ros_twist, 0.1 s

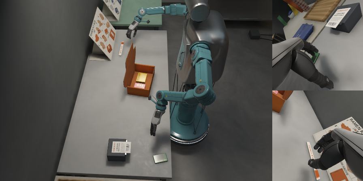R 516 -385 124, 12 13 -98, 68 71 18, 32, tips 15 24 125, 21 71 125, 4 71 125. L 308 530 119, 1 2 -100, -26 -97 -2, 92, tips 15 7 124, 21 -100 125, 4 -100 125. Base. Camera 350 1404 1485, 5 -65 -76, -100 -6 -2

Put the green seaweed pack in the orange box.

right_twist: {linear: {x: 0.000, y: 0.000, z: 0.000}, angular: {x: 0.00, y: 0.00, z: 0.00}}
right_gripper: {position: 0.032}
right_thumb: {thumb_x: 0.000, thumb_y: 0.000, thumb_z: 0.000}
right_index: {index_x: 0.000, index_y: 0.000, index_z: 0.000}
right_middle: {middle_x: 0.000, middle_y: 0.000, middle_z: 0.000}
left_twist: {linear: {x: -0.052, y: 0.229, z: -0.001}, angular: {x: -0.04, y: -0.02, z: 0.58}}
left_gripper: {position: 0.092}
left_thumb: {thumb_x: 0.000, thumb_y: 0.000, thumb_z: 0.000}
left_index: {index_x: 0.000, index_y: 0.000, index_z: 0.000}
left_middle: {middle_x: 0.000, middle_y: 0.000, middle_z: 0.000}
cmd_vel: {linear: {x: 0.000, y: 0.000}, angular: {z: 0.00}}
